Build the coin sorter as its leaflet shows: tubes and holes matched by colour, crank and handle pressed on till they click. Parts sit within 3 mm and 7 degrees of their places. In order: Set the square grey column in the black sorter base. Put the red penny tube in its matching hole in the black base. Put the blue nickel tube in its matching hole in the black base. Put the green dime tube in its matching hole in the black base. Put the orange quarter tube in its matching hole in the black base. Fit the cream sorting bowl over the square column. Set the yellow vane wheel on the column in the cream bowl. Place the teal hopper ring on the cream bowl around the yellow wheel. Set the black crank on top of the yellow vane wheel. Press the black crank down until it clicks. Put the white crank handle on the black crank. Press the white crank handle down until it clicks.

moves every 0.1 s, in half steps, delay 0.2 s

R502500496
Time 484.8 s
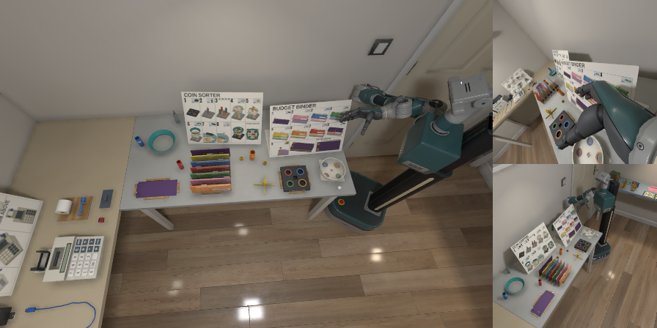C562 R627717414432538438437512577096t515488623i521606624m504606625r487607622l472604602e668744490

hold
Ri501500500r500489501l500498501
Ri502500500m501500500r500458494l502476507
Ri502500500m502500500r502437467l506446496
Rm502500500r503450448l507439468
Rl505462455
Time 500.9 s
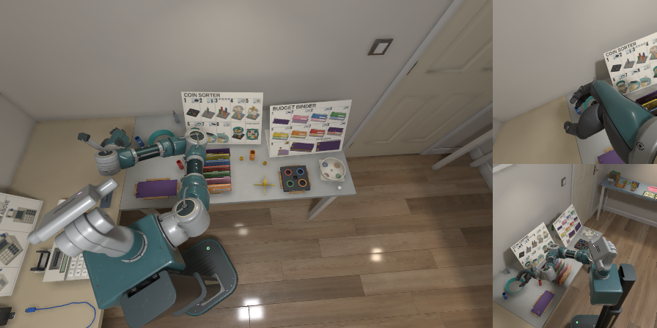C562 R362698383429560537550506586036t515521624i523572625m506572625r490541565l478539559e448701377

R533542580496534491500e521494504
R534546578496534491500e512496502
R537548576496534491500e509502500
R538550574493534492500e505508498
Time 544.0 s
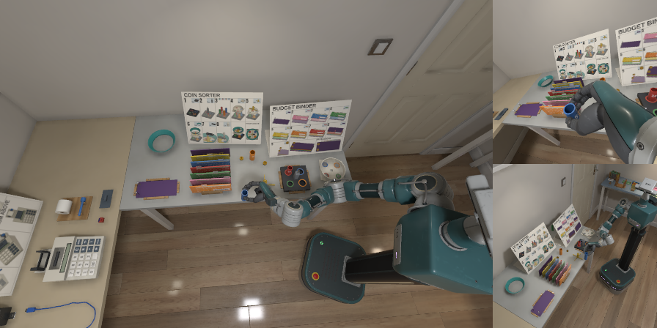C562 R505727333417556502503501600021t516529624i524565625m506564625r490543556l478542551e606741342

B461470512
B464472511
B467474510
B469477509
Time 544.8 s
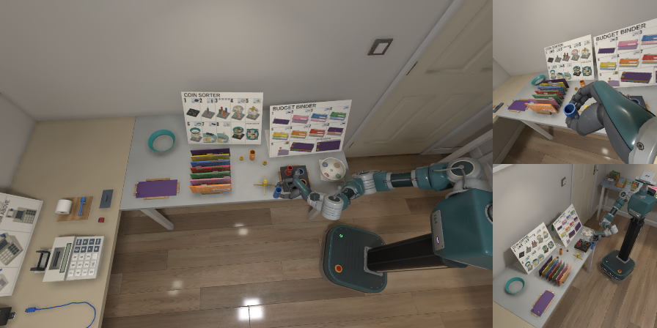C562 R539727336417556497497501600021t516529624i524565625m506564625r490543556l478542551e640741352

B486490504
B489492503
Rt500512497 B493495502
hold
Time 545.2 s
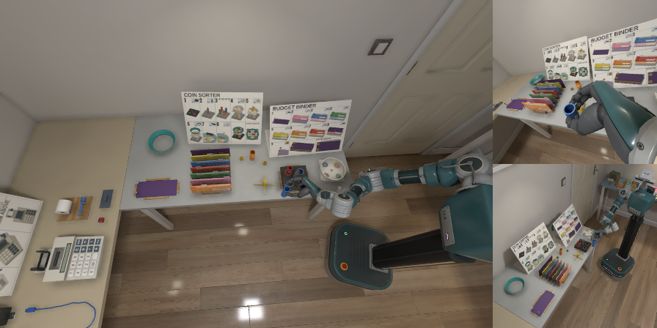C562 R547727338417556495495501600021t516529624i524565625m506564625r490543556l478542551e647741355

B499497501
B499492502
B498484503
B497476504
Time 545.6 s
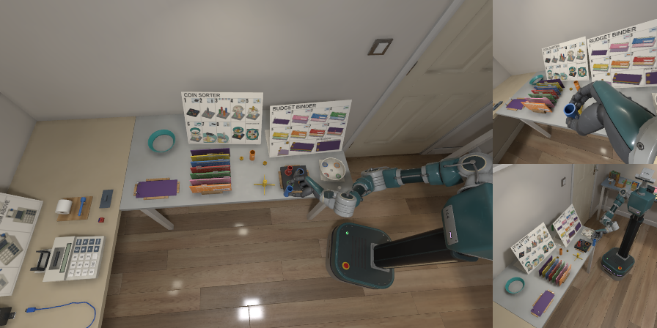C562 R549727338417556495495501600021t515528624i523565625m506564625r490543556l478542551e649741356

B496469505
B495463506
B495457507
B494453508
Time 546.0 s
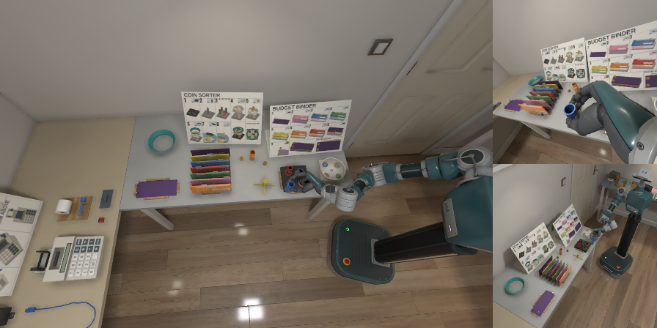C562 R552727344417556494494501600021t515528624i523565625m506564625r490543556l478542551e652741364

B494449509
B493446510
B493443511
B493441510
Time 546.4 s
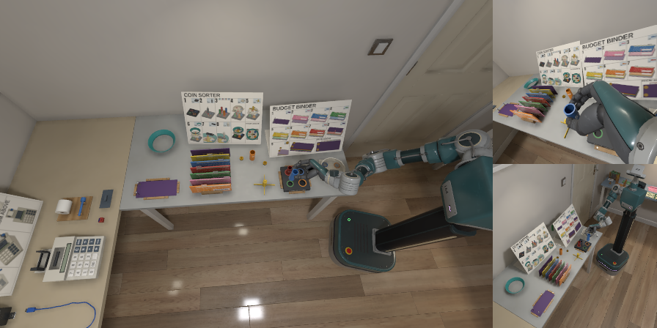C562 R558727360418556492491501600021t515528624i523565625m506564625r490543556l478542551e658741381

B493440510
B493441510
B493443510
B493446510
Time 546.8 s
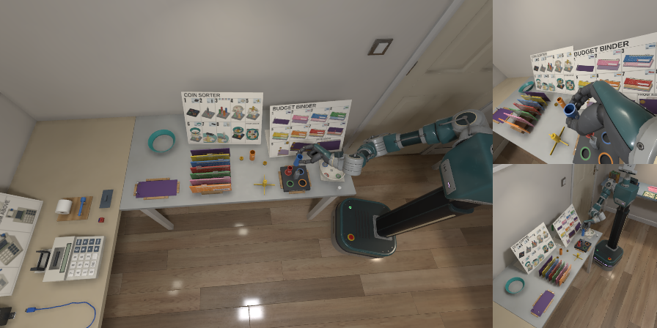C562 R565727379418556490488501599021t515528624i523565625m506564625r490543556l478542551e664741404

B494449509
B494453509
B495458507
B495463506
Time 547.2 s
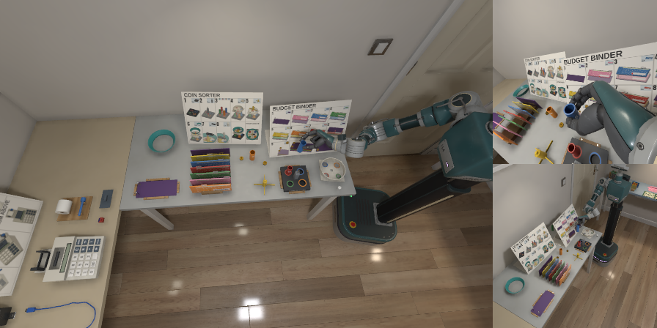C562 R571727397418556487485501599021t515528624i523565625m506564625r490543556l478542551e669741424

B496469505
B497476505
B498484503
B499491502
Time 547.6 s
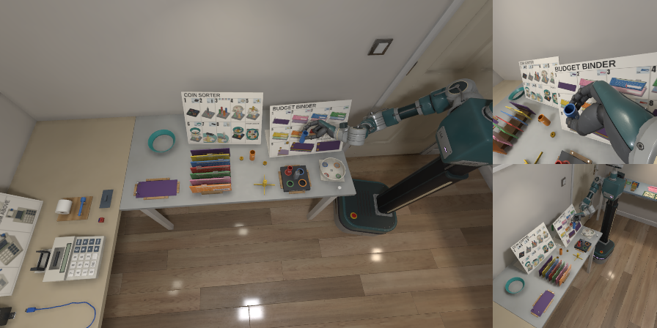C562 R575727410418556486483501599021t515528624i523565625m506564625r490543556l478542551e672741439

hold
hold
hold
hold
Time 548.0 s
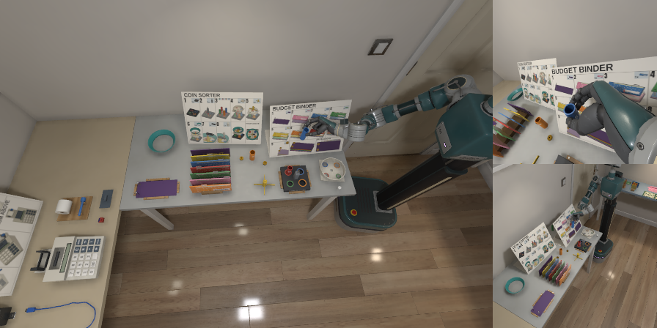C562 R576727413419556485483501598021t515528624i523565625m506564625r490543556l478542551e673741443

hold
R504500479500498500500
R503502454500496500500
R505506429501492498500t502512497i500493498
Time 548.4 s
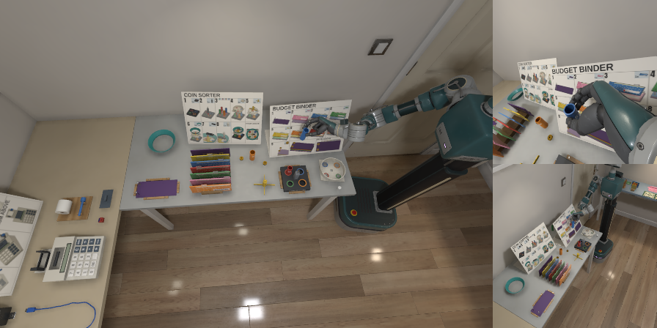C562 R575727413419556485483501598021t515528624i523565625m506564625r490543556l478542551e673741443

R507512413502488496500e491496457
R507530409500484496500e497500462
R505550417500482496500e498500483
R504572439500482496500e503502506
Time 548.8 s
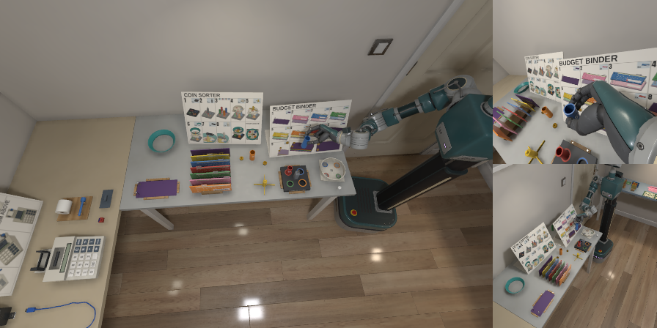C562 R576729400420557481477501597021t515528624i524564625m506564625r490543556l478542551e672741436

R503588463502482496500e514512516
R503596481501486498500e526520516
R504594488499490497500e527520509
R503576495499494497500e520516506
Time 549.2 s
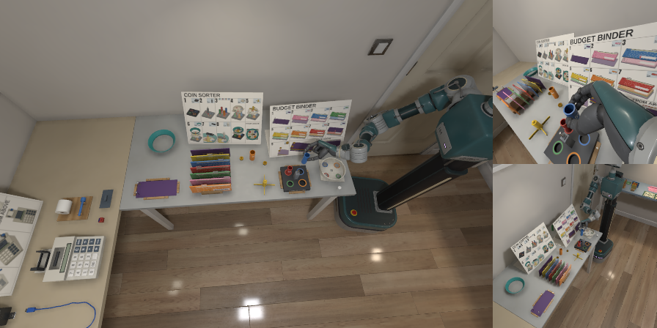C562 R577743386425560471465501594021t516528624i525564625m506564625r490543556l478542551e673742435

R503554499e512512502
R503526499
hold
hold
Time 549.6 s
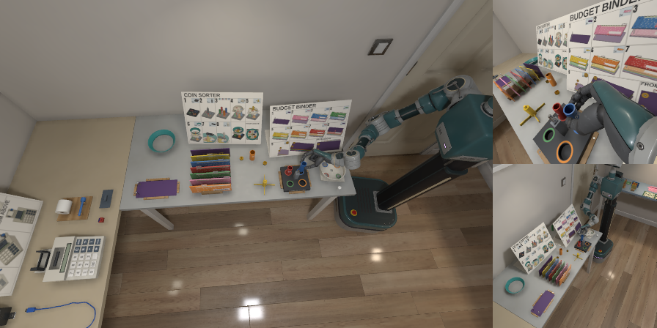C562 R577760384428561468460502592021t516528624i525564625m506564625r490543556l478542551e678746436

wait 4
R502498496
hold
hold
hold
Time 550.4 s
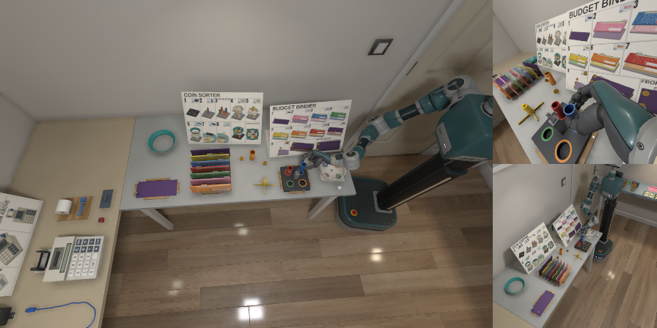C562 R577761384428561467460502592021t516528624i525564625m506564625r490543556l478542551e678746436

R501510498499500502500
R503518499498500504500
R503516499
R503510499
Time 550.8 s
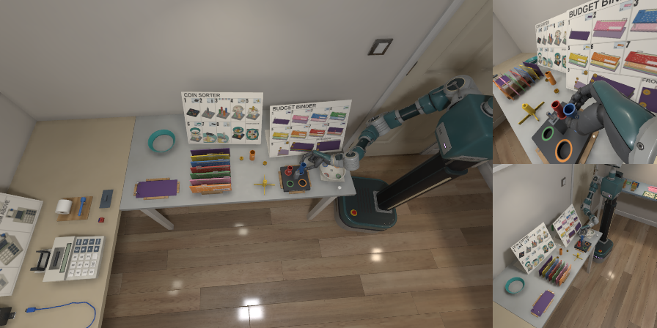C562 R577762384427560467460502592021t516528624i525564625m506564625r490543556l478542551e678746436

R501512498
R503516499
R503518499
R503516499
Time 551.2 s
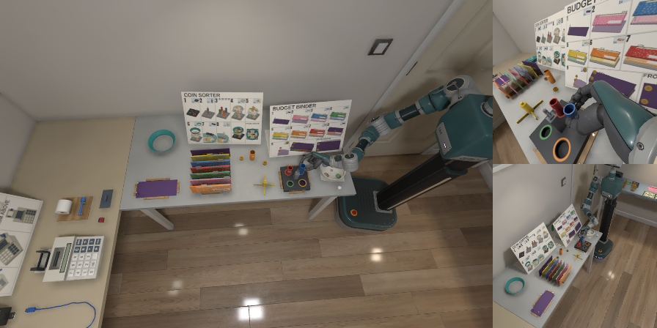C562 R577765384427559467460502592021t516528624i525564625m506564625r490543556l478542551e679747436

R501510498
hold
hold
hold
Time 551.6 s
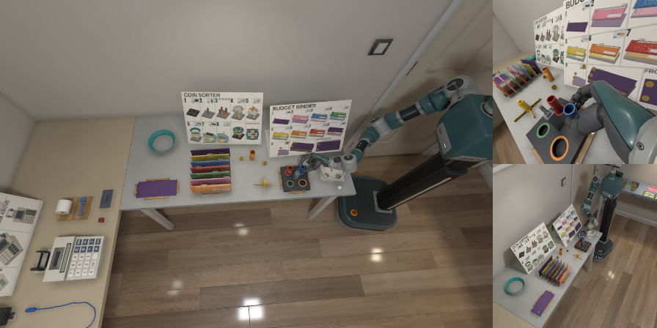C562 R577768384427559467460502592021t516528624i525564625m506564625r490543556l478542551e680748436

hold
hold
R501502498
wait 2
Rt501506499i499497499m500497499
R503500499t499500500i500499500m500499500
Rt500499500i500501500m500501500
Rt500499500i500502500m500502500
Rt500498500i500503500m500503500
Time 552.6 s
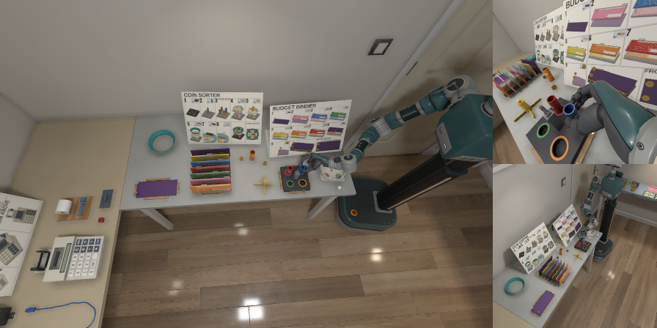C562 R577768384427559467460502592022t516527625i525565625m507564625r490543556l478542551e680748436

R501498498t500498500i500503500m500503500
Rt500492500i500508500m500509500r500498503l500499503
Rt499493500r500497504
Ri499506500r500497504l501498506
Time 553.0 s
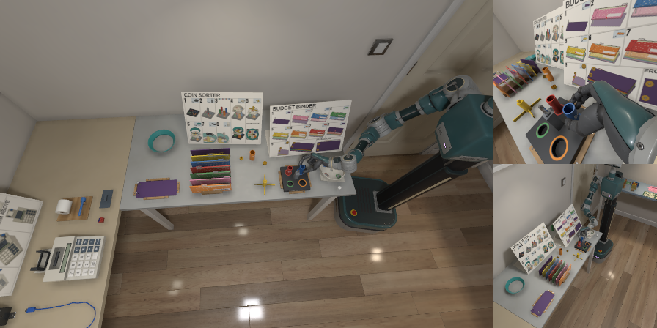C562 R577768384427560467460502592028t516525625i525568625m507568625r490543556l478542551e680748436

Ri499502500r500499505
Rr500500504l500500503
Rr500501503l500500502
Rr500500502l500500502
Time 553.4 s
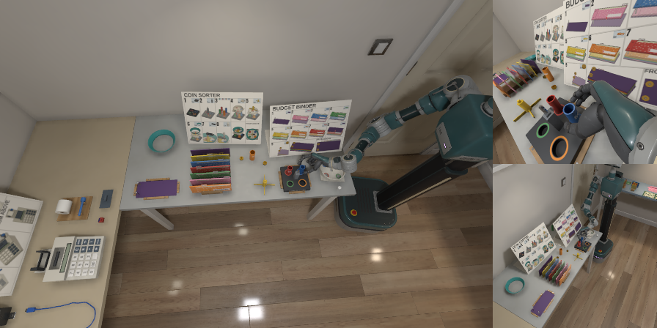C562 R577768384427560467460502592041t515518625i524575625m507575625r490540562l479539557e680748436

Rr500500502
R504486500
R508468502e494494511
R512442502e490492515
R513418500500498500500e487488511
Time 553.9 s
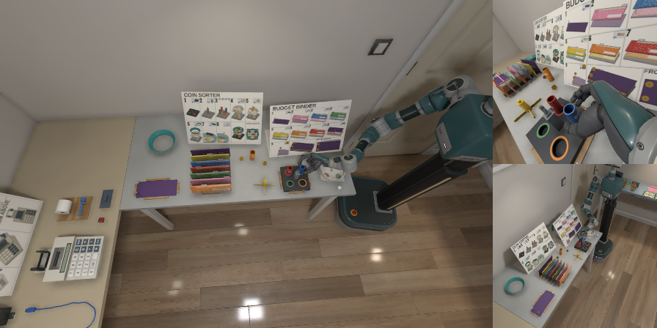C562 R577767384427560467460502592042t515518625i524575625m507575625r490540565l478539559e680748436

R514402498500496500500e482486509
R512396499500494500500e476480508
R508396502500494500500e471476508
R506396505500494500500e469472507
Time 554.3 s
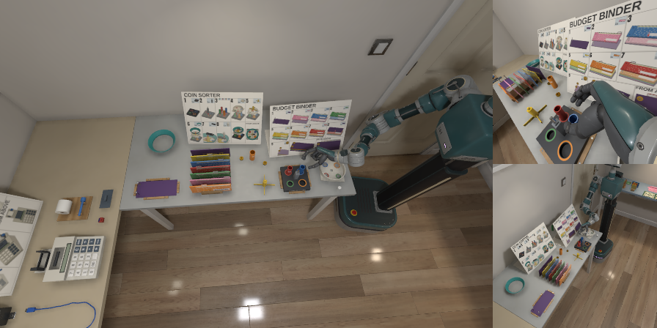C562 R580751385427559466459502591042t515518625i524575625m507575625r490540566l478539559e677746438

R508396511502492501500e469470509
R508396515503492499500e467468512
R506400523501492498500e468466515
R506402532500490500500e468464522
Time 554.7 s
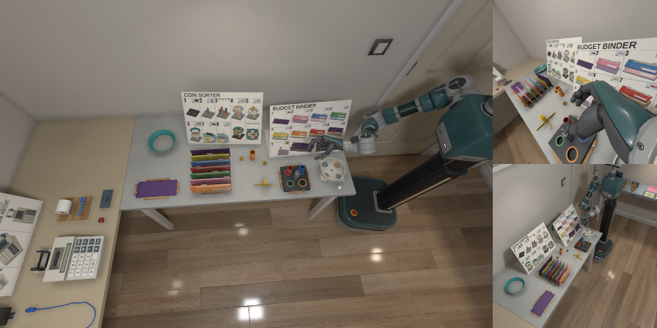C562 R582729386429560462454502589042t515518625i524575625m507575625r490540566l478539559e671740440

R507406544500490500500e473464531
R506412557500492500500e476458546
R504422565500492500500e482458556
R503430576500492500500e491464556
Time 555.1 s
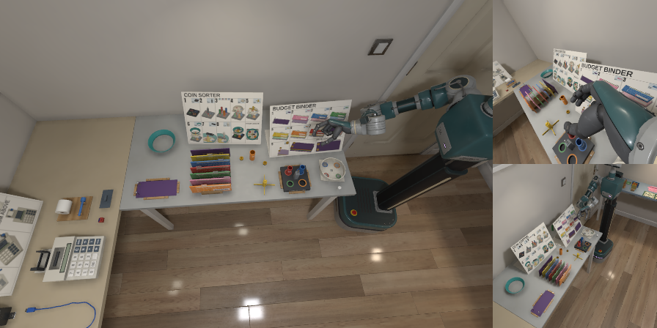C562 R583708393432560458448502586042t515518625i524575625m507575625r490540566l478539559e665733445

R502440582500494500500e498474555
R500448588500494500500e505478556
R497460593e514484557
R492470597499498502500e520488558
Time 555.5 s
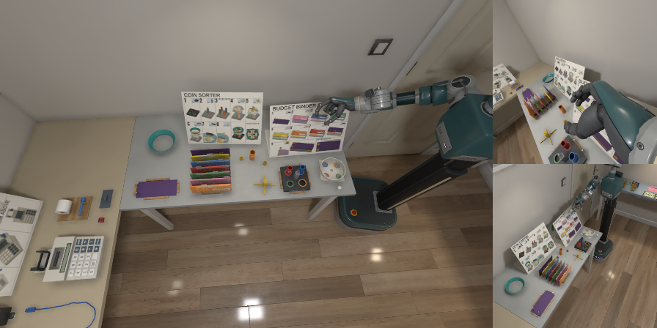C562 R584693410435561454444502583042t515518625i524575625m507575625r490540566l478539559e662725457

R488486597e527494557
R482500596
R475512595499502502500
R471526591499504502500
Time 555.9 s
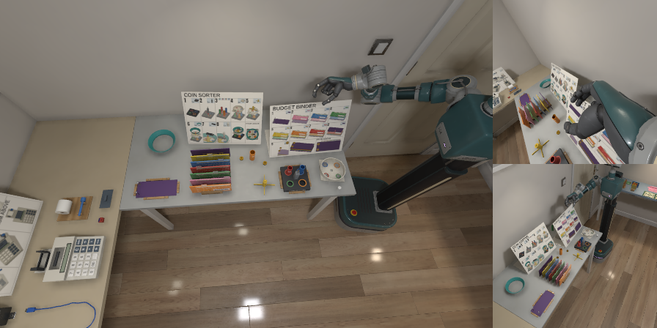C562 R581687430436560452442502581042t515518625i524575625m507575625r490540566l478539559e666722469

R471540586501504503500
R471548582501506503500
R476558577498508504500
R480564573498508504500e541522521
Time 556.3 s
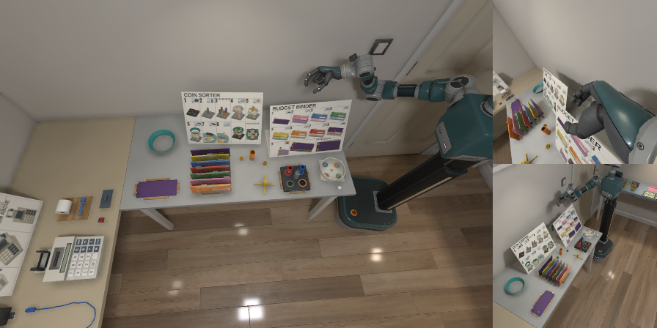C562 R575692451435559453443502582042t515518625i524575625m507575625r490540566l478539559e673724477

R492572568499510502500e545524521
R505576564499510502500
R515578553499510502500
R521576542501508503500
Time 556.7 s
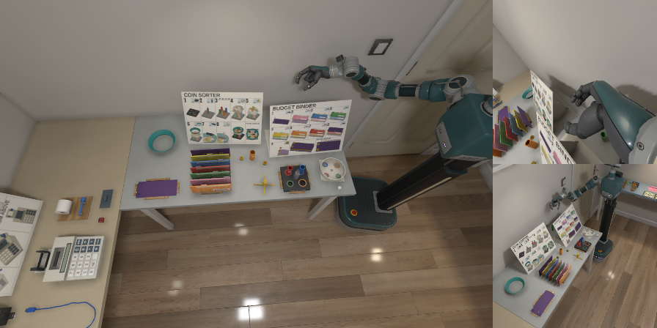C562 R570706467431558456447502585042t515518625i524575625m507575625r490540566l478539559e682729482

R523574530501506503500
R521572520499506502500
R520572510499506502500e540526496
R517574507500506500500
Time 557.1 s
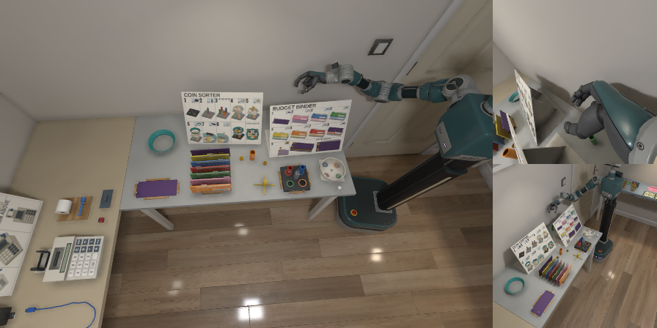C562 R573723477428556460452501588042t515518625i524575625m507575625r490540566l478539559e693736483

R518574505500506500500
R515574501
R513574500502502501500
R512574499502502501500
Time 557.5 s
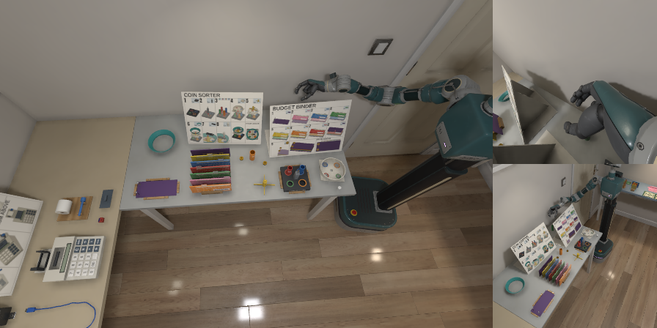C562 R577739480426556463456502590042t515518625i524575625m507575625r490540566l478539559e701742481

R509570496500502500500e520518483
R507562495e515514485
R506542497e508510488
R504516497e503504495
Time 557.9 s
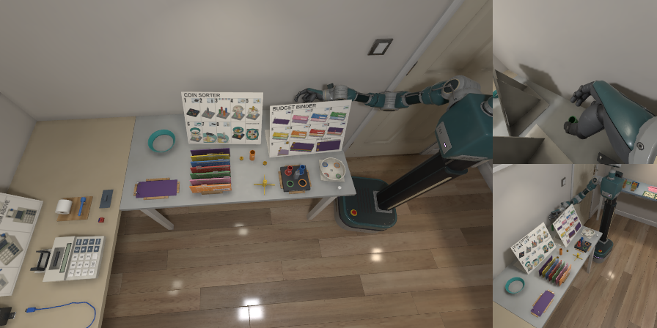C562 R579754480425556464457502590042t515518625i524575625m507575625r490540566l478539559e707747477

hold
hold
R501498498
R497504496t500502500i500499500m500499500
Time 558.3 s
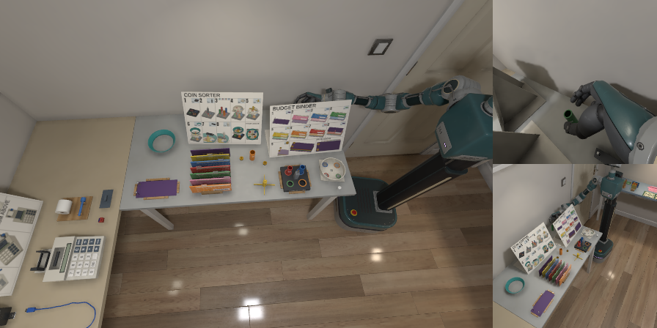C562 R579760480425556464458502591042t515518625i524575625m507575625r490540566l478539559e708748475

R493514496t500507499i500497499m500497499r500500499
R487522495t500503500i500498500m500498500r500500501
R482530495502500501500t500503500r500500501
R480530494t500506499i500497500m500497500r500500499l501500499
R486528493t500501500i500499500m500499500r500501500l501500500
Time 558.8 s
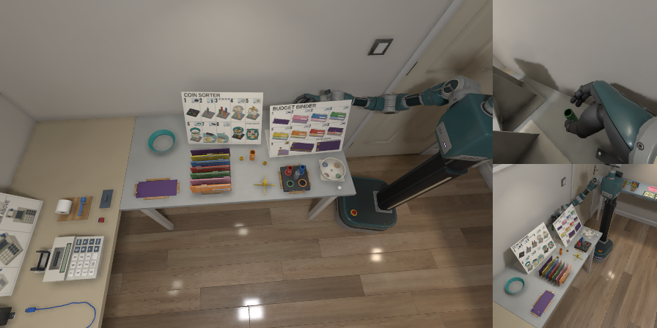C562 R577763480425556464458502591035t515523624i524573625m507573625r490540565l478539559e707749474

R491518495t500498500i500499500r500500501
Rr500500501
hold
hold
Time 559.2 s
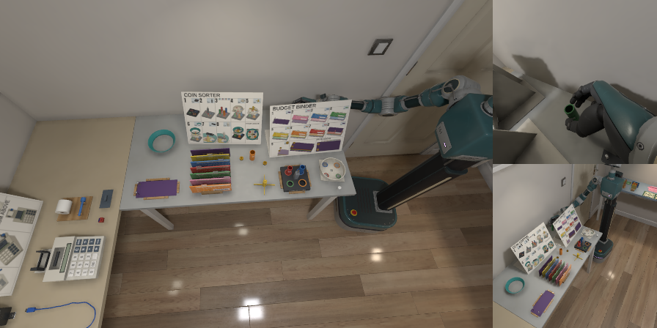C562 R574769479425555464457501591032t515524624i524572625m507572625r490540566l479539559e704750471

hold
hold
hold
R501496498
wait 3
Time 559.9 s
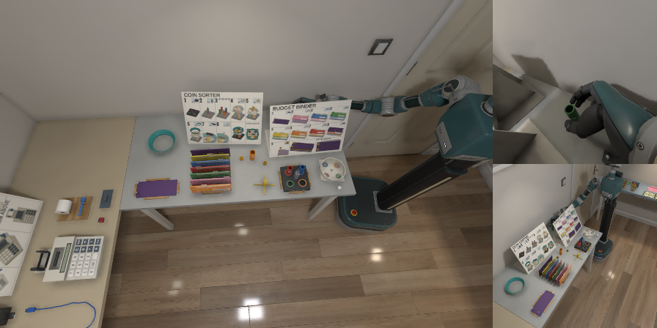C562 R573769479425555464458501591034t515522624i524572625m507572625r490540566l479539559e703750470

Rt500505500i500495500m500495500
hold
Ri500495500m500495500
Rt500504500i500495500m500495500
Rt500504500i500495500m500495500
Rt500504500i500495500m500495500
